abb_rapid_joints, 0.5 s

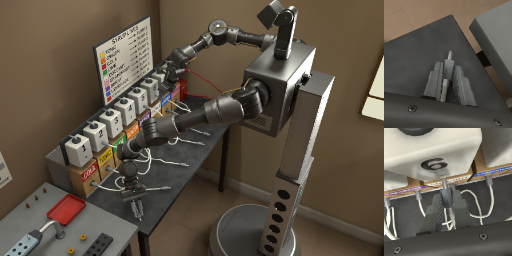R joints 97 -6 -122 68 -53 -7 -17, 673 1 234, 45 4 -89, 8 -100 0, 16. L joints 68 32 -135 46 -71 13 75, 392 571 18, -49 35 -80, 59 81 0, 17. Torso joints 858. Camera -325 1288 1295, 41 -67 -62, -84 -53 1
T_ROB_R: MoveAbsJ [96.6,-5.9,-122.5,67.5,-52.8,-7.1,-17.4], vmax, fine, tool0;
T_ROB_R: g_MoveTo 16.5;
T_ROB_L: MoveAbsJ [67.5,32.2,-135.0,45.7,-70.8,12.9,75.4], vmax, fine, tool0;
T_ROB_L: g_MoveTo 16.6;
Set_torso [858.3];

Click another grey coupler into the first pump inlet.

T_ROB_R: MoveAbsJ [95.5,-7.5,-123.4,61.2,-51.5,-4.9,-20.7], vmax, fine, tool0;
T_ROB_R: g_MoveTo 0.0;
T_ROB_L: MoveAbsJ [67.4,32.1,-135.0,45.5,-70.8,13.1,75.3], vmax, fine, tool0;
T_ROB_L: g_MoveTo 0.0;
